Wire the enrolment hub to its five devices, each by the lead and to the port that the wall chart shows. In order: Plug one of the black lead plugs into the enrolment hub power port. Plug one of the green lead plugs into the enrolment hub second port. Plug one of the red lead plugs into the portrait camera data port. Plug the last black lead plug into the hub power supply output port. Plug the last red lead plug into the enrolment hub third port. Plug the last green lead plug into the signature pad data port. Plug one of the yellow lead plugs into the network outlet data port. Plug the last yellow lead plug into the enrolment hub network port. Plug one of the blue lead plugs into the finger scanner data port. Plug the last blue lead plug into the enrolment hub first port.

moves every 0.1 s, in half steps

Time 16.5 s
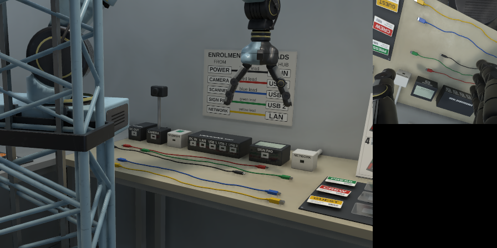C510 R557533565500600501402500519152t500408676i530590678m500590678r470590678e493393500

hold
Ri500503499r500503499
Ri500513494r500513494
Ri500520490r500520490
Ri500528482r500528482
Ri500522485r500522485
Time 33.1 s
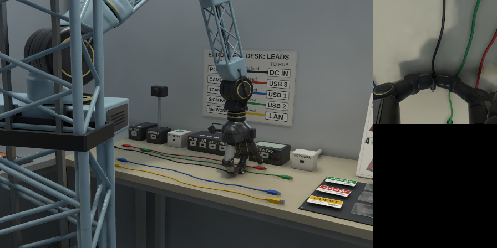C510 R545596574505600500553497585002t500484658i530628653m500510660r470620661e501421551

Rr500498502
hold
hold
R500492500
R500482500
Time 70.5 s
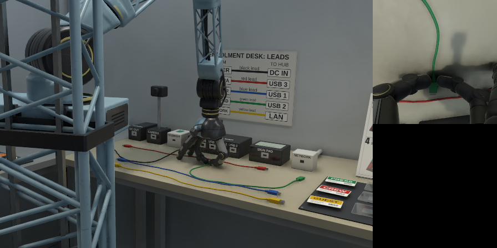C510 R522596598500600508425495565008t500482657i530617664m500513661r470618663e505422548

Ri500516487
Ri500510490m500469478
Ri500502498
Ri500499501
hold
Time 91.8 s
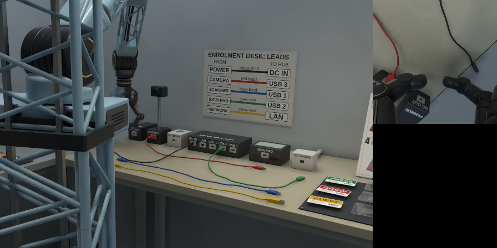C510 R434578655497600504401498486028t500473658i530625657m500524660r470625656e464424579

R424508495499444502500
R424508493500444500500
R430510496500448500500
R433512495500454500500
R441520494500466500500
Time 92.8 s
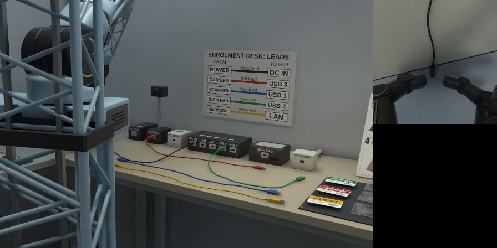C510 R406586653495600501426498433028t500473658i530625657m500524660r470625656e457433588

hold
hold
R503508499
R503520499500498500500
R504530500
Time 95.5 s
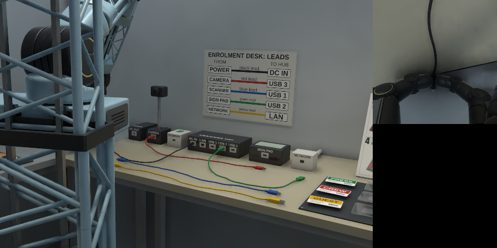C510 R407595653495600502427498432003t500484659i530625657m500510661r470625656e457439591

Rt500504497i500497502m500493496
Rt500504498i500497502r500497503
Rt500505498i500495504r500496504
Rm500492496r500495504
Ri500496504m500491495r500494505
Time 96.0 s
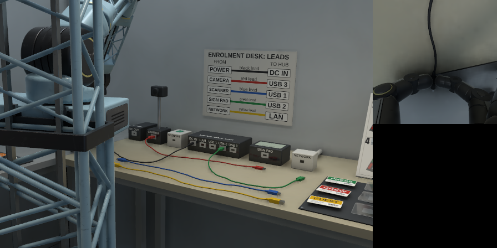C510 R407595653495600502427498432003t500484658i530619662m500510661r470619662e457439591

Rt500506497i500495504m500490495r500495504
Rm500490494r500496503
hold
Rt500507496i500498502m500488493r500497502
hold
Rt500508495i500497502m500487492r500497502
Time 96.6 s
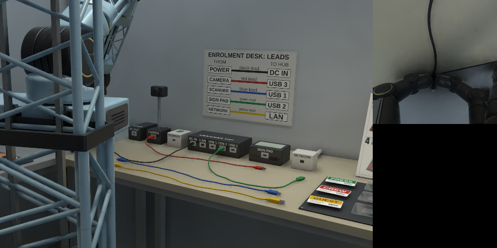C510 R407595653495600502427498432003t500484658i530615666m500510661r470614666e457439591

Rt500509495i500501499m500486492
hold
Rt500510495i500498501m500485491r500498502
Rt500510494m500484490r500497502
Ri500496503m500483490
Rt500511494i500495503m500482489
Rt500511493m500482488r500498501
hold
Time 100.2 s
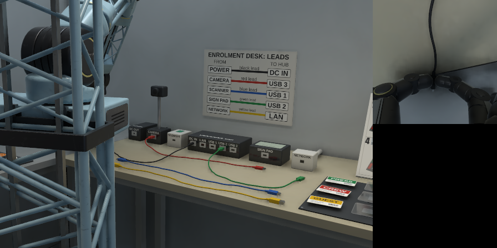C510 R407595653496600502427498432003t500484659i530626655m500510661r470624658e456438591

R500482500
R502462501
R504446502500504500500
R514446508498520499500
R524456515497538501500
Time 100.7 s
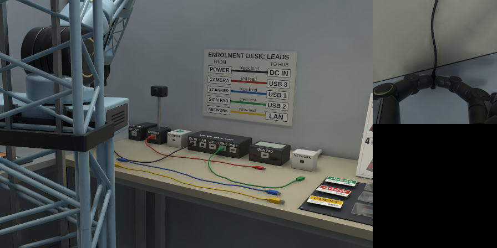C510 R409585653496600502423498436003t500484659i530626655m500510661r470624658e457432587

R535470520497552501500
R541476520496558498500
R541482520496560500500
R540486524497560501500
R542492523497558501500e503500499
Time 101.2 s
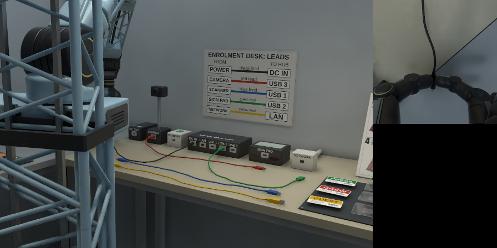C510 R419579659496600501401496484003t500484659i530626655m500510661r470624658e457428584

R541498522496558500500e501504503
R541504522497560501500e499508506
R541508522497558501500
R539512521497554501500
R536516522499548502500
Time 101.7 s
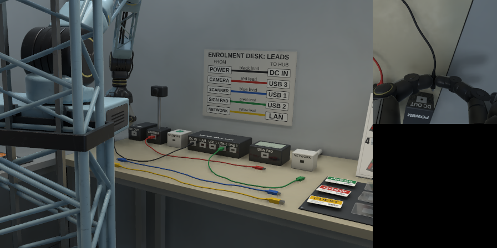C510 R429580665495600500407495537003t500484659i530626655m500510661r470624658e457430586

R532526527500532500500
R529532530500518500500
R519530526
R510520517
R503506508
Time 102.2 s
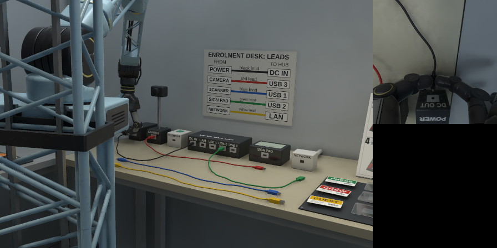C510 R435587671494600500415495552003t500484659i530626655m500510661r470624658e458437590

hold
hold
R501500498
R500500500
R504500506500502500500
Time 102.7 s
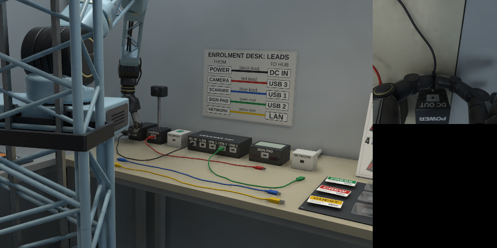C510 R436587672494600501414495552003t500484659i530626655m500510661r470624658e458438590

R506500511
R509502515
R509502515
R507502514
R505502509
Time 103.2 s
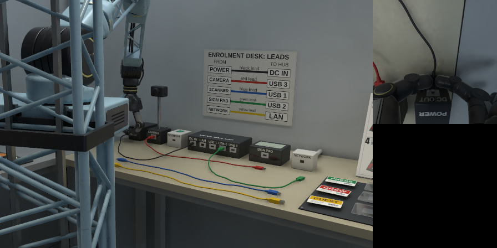C510 R437588675494600501415495552003t500484659i530626655m500510661r470624658e459440591

R504504506
R504502506
R504502506
R504500506
R506498507
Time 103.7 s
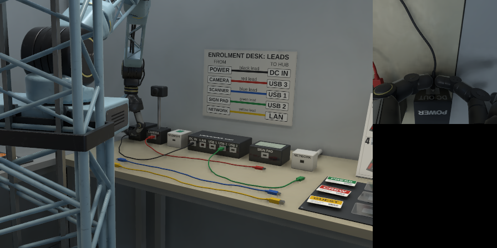C510 R438588677494600501415495552003t500484659i530626655m500510661r470624658e459442592

R505498509
R507498509
R506498511
R508498512
R509498515
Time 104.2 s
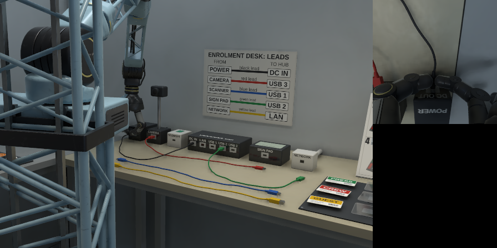C510 R439588677494600500415495552003t500484659i530626655m500510661r470624658e459442592

R510498517
R511498516
hold
hold
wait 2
R504496506t500510494m500483490r500502498
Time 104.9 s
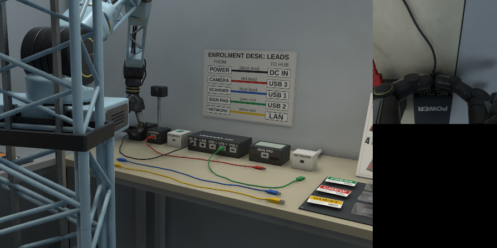C510 R440589679494600500415495552002t500484659i530626655m500510661r470624658e460443593

R503496503t500501500m500499500r500501500
R502498501t500499500m500501500
R501498498
R498498495t500498500m500502500
R496498494m500502500r500499501
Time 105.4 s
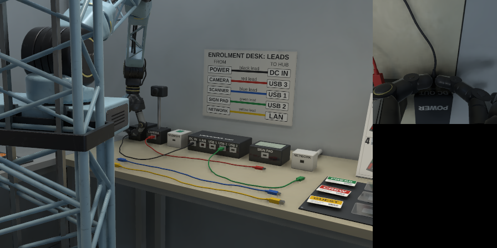C510 R440588678494600501415495552004t500483659i530626655m500511662r470624657e460442593

Rt500495500m500505500r500499501
Rt500493499i500499501m500509499r500501500
Rt500491499m500511499
Rt500492499m500510499
Rt500496499i500499501
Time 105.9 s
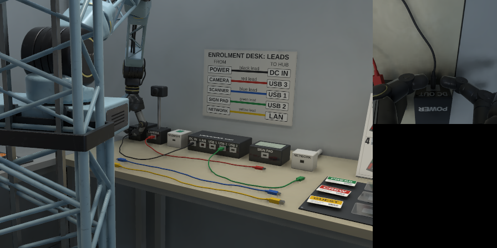C510 R439588678495600501415495552021t500476658i530626656m500520661r470624657e460442592

Rt500499500
Rm500501500
R498494499
R497486497
R497470492
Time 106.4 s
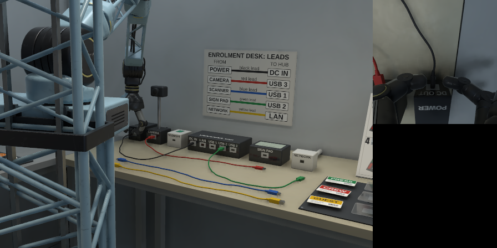C510 R439587678494600501415495552028t500473658i530625657m500524660r470624658e459441592

R496454485
R510450463500502500500
R530458437499506497500
R552474414497508497500
R563486401495508496500
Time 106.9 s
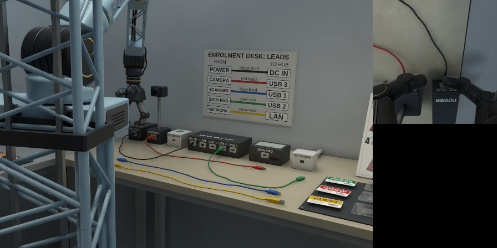C510 R444577665496600501417496555028t500473658i530625657m500524660r470624658e461427582

R568492394495510496500
R568492392495510496500
R568492392495510496500
R568492394495510496500
R571492396493510495500
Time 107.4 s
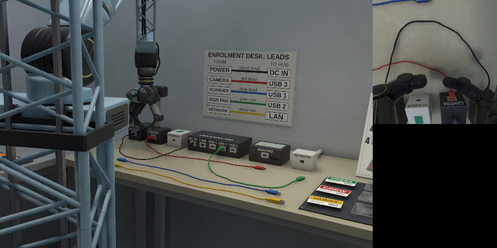C510 R463575637500600499422501563028t500473658i530625657m500524660r470624658e466413568

R573492396493510495500
R577494398495510496500
R580494400496510494500
R584494406494510493500
R588496412493510495500
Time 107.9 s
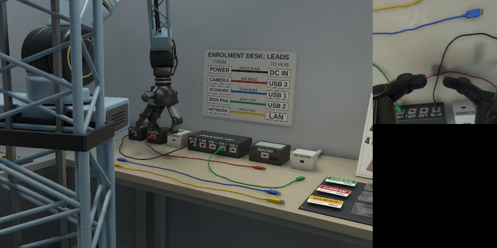C510 R484573611504600495428507569028t500473658i530625657m500524660r470624658e471405555

R593498416493510495500
R598500418493512495500
R601500424493512495500
R604502430493512495500
R608502436495510496500
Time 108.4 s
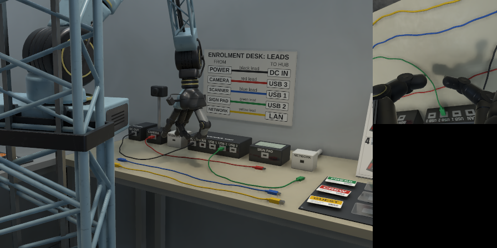C510 R510573590507599490436513576028t500473658i530625657m500524660r470624658e481403546

R610502441496510494500
R613504444494510493500
R615506450493510495500
R616506452493512495500
R619504451493512495500
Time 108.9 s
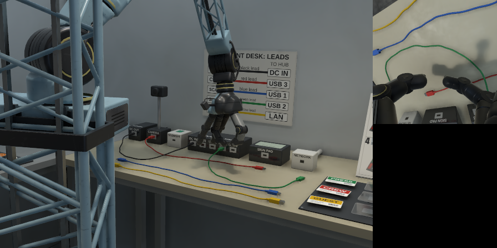C510 R538574577509598485443518580028t500473658i530625657m500524660r470624658e494408541

R616506452496510494500
R616508452496510494500
R601524463495508496500
R576546481495506496500
R544560495497504497500
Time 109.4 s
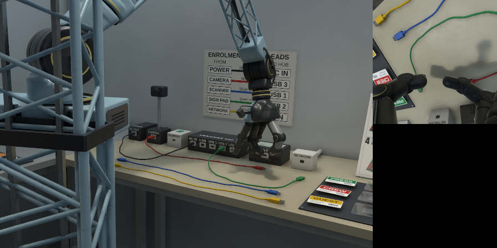C510 R567578565511597480451523584028t500473658i530625657m500524660r470624658e508418539

R516560503
R500546504
R498530504
R499514502
Rr500502498
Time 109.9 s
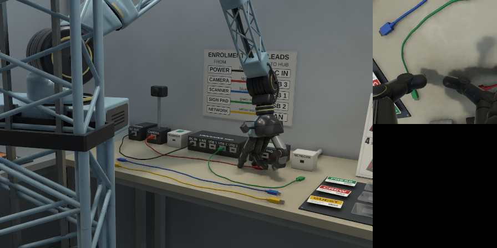C510 R571590566512597479453524585028t500473658i530625657m500524660r470624658e512425544

R494502493
R490502487
R487500479r500501499
R483500473
R478500464
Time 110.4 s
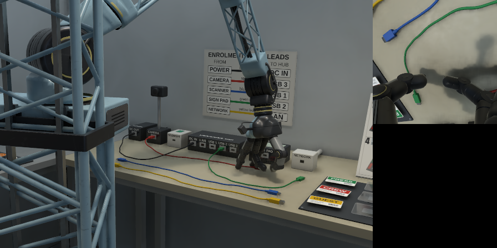C510 R568590562512597479453524585028t500473658i530625657m500524660r470624657e511423542

R474500458
R473500456
R473502456
R474500458r500500499
R475500461
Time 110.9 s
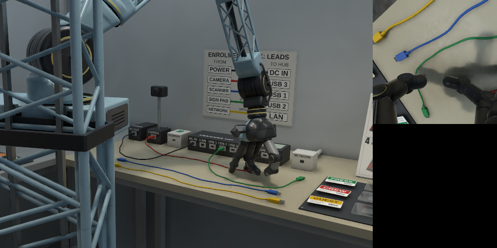C510 R562590550512597480453523585028t500473658i530625656m500524660r470624657e509419540

R480500470r500502497
R484502476r500502497
R492494483
R498484495r500503496
R499472506500506500500r500502497
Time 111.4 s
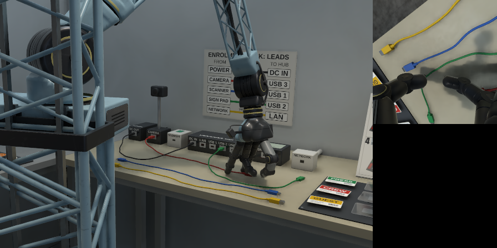C510 R558589545512597480453523585028t500473658i530625657m500524660r470621660e507416538

R497464516502514501500r500505495
R492470523506528502500r500505496
R487484531510542502500
R482496536513550501500
R480498537513552501500
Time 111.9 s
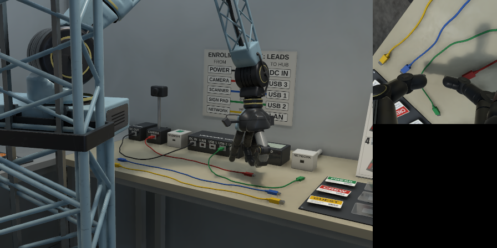C510 R556583552506598484479517596028t500473658i530625657m500524660r470623658e505413535

R479498539513554499500
R479496539514554497500
R477496538512554497500
R478496536513552495500
R478498536511552494500
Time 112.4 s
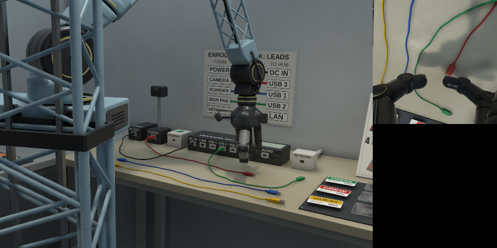C510 R550582562502600494529505596028t500473658i530625657m500524660r470624658e502411537

R480496537512552492500
R483498539509544493500
R492500538507534494500
R503504534504520495500
R509506525
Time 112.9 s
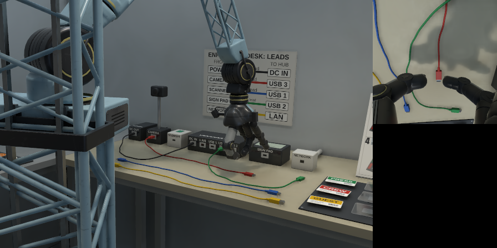C510 R547582572507600499561496579028t500473658i530625657m500524660r470624658e496411544

R509504515
R506500507
hold
hold
R501510498500498500500
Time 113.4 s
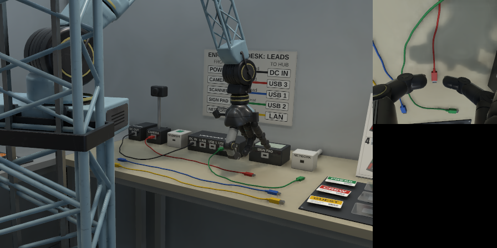C510 R548582574507600500561496579028t500473658i530625657m500524660r470624658e496412545

R506520496500496500500
R509530495500496500500
R509536495500494500500
R509540495500492500500
R509540495500494500500
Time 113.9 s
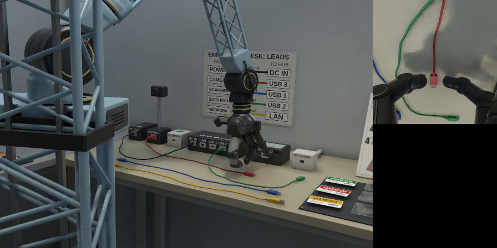C510 R550591573507600500557496582028t500473658i530625657m500524660r470624658e502417547

R508534497500496500500
R503526499
R500518500
R498512499
hold
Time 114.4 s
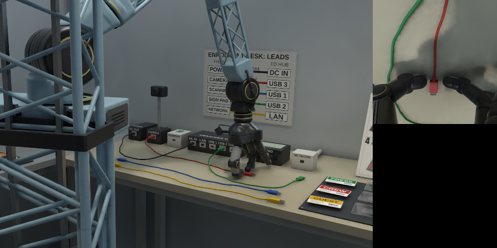C510 R551597572507600500555497583028t500474658i530625657m500524660r470624658e506422548

R500506500
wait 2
R500498500
R499494502
R499496502502498501500
R497500501
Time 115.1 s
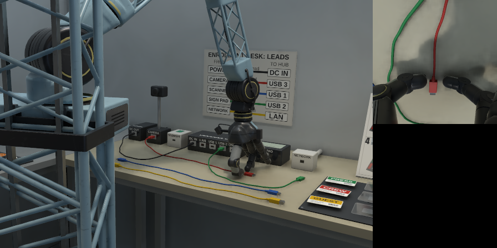C510 R551596573506600500555496584028t500473658i530625657m500524660r470624658e506422548

R500504500
R500506500
hold
hold
hold
Rt500503500m500496500r500501499
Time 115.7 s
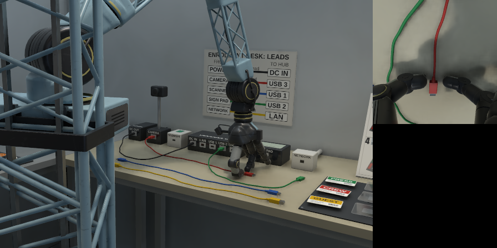C510 R551597573506600500555496584027t500474658i530625657m500524660r470624658e506422547

Rt500504500m500495500
Rm500495500
Rt500504501m500495500
Rm500495500
Rm500495500
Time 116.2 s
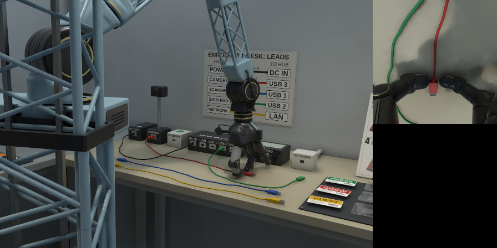C510 R551597573506600500555496584017t500478658i530625657m500518660r470623659e506422547

Rt500503500m500495500
Rt500504500m500495500
Rt500504500m500495500
Rt500502499i500499501m500495497
R500504500t500508495i500494505m500485490r500498501
Rt500515490i500493506m500475482r500495504
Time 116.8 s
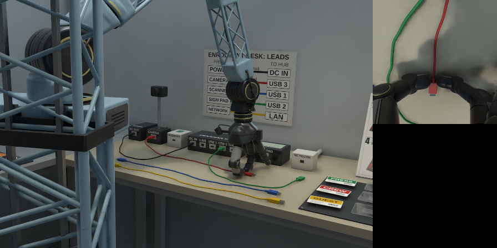C510 R551597573506600500555496584009t500480657i530624658m500513660r470622659e506422547

Rt500517489i500493506m500473480r500492507
Rt500519489i500492506m500471479r500493505
Ri500492506r500495504
Ri500492506r500495503
Ri500492505r500493505
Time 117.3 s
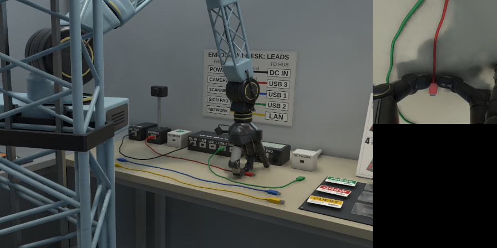C510 R551597573507600501555496584008t500481658i530615665m500513660r470612667e506422547

Ri500492505r500494504
Ri500492505r500493504
Ri500511491r500514489
Ri500516487r500516487
Ri500516487r500516487
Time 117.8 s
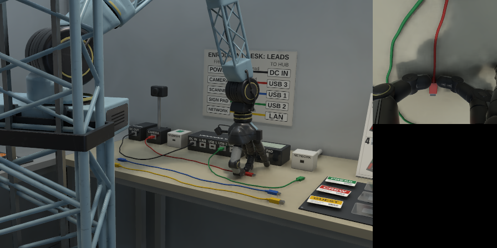C510 R551597573507600501555495584008t500481658i530621660m500513660r470619662e506422547

Rr500509491
R500504500498500499500i500501499r500503498
Ri500498502r500500501
Ri500498502r500496504
hold
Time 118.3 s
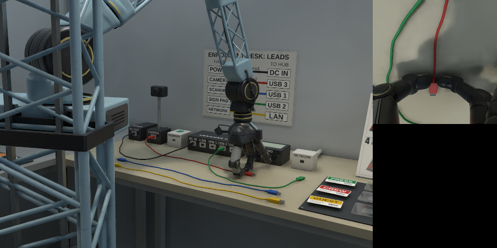C510 R551597573507600500555496584008t500481658i530627655m500513660r470627655e506422548

hold
hold
R499494497
R499484497
R500462500
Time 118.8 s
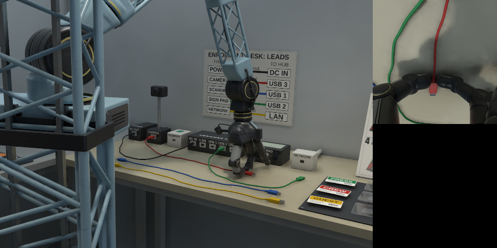C510 R551595573507600500555496584008t500481658i530626656m500513660r470619662e505421547

R499444502500498500500
R497430507500490500500
R494432515502478501500
R489454526501460503500
R481480533499446502500
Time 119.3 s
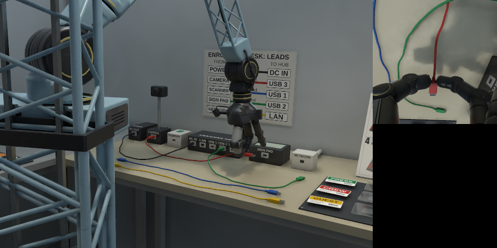C510 R549580576507600502540495592008t500481658i530626656m500513660r470619662e499411540

R482494538499440502500
R481494540501440503500
R482496538501440503500
R481500540501440503500
R479502539501440503500
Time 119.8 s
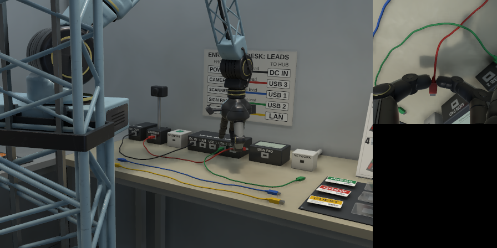C510 R544579586503600505485496599008t500481658i530626656m500513660r470619662e502411536

R482502538501440503500
R482504538501440503500
R481508540500442504500
R481510540501442503500
R483510539499440502500
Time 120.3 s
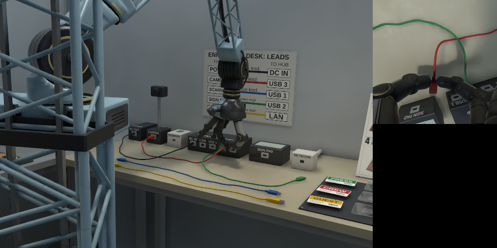C510 R539580596498600505435495576008t500481658i530626656m500513660r470619662e509416535

R482512536499444502500
R486514538501452503500
R497524538501468503500
R508532536500482500500
R511530529
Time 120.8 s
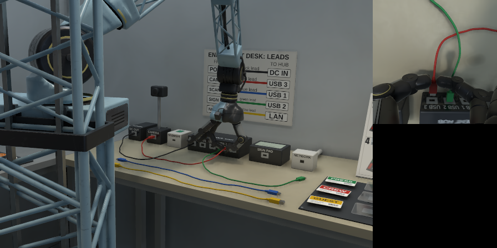C510 R537586606496600503412495547008t500481658i530626656m500513660r470619662e515424538

R508520517
R506508507
hold
hold
hold
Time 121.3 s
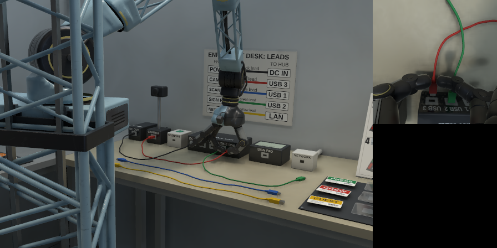C510 R538588609496600503412495546008t500481658i530626656m500513660r470619662e516427540

R502498505
R506498511498498499500
R507500514
R509500515
R508500512
